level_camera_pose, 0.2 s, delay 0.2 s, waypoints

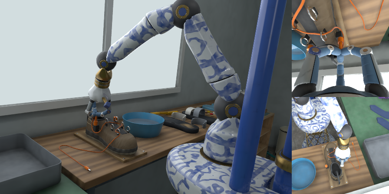R -184 304 993, -18 94 29, -98 -18 -2, 0, tips 0 -7 132, 7 5 133, -6 4 131. Base. Camera 431, 2 20 98, 100 -9 0
R454576498482594529402482498000t500500500i500500500m500500500 B500500500

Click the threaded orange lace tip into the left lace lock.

R454575498483594529402482498000t500505497i491493494m505497495 B499500500
